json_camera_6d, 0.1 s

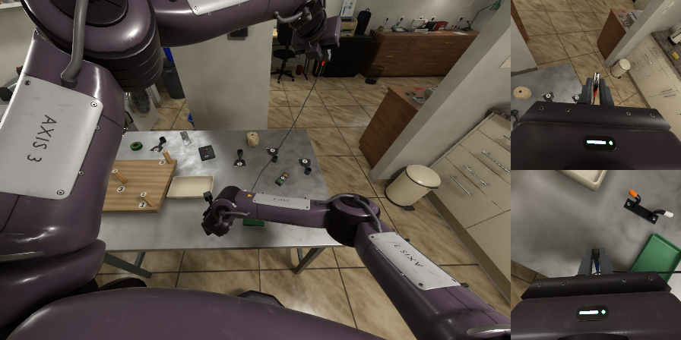R -140 197 676, -17 25 95, 83 -48 28, 12. L 206 -342 513, 55 -4 83, 82 20 -53, 12. Base. Head 12 49. Camera 683, 0 -66 -75
{"right": {"position": [-0.140, 0.197, 0.676], "rotation": [-0.525, -0.841, 0.129, 0.834, -0.478, 0.276], "gripper": 0.012}, "left": {"position": [0.206, -0.342, 0.513], "rotation": [0.144, -0.980, -0.141, 0.823, 0.197, -0.533], "gripper": 0.012}, "base": [0.000, 0.000, 0.000], "head": [0.201, 0.849]}

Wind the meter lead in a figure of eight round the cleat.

{"right": {"position": [-0.140, 0.198, 0.674], "rotation": [-0.574, -0.810, 0.122, 0.801, -0.524, 0.289], "gripper": 0.000}, "left": {"position": [0.211, -0.341, 0.511], "rotation": [0.149, -0.977, -0.150, 0.818, 0.207, -0.536], "gripper": 0.000}, "base": [0.000, 0.000, 0.000], "head": [0.201, 0.849]}
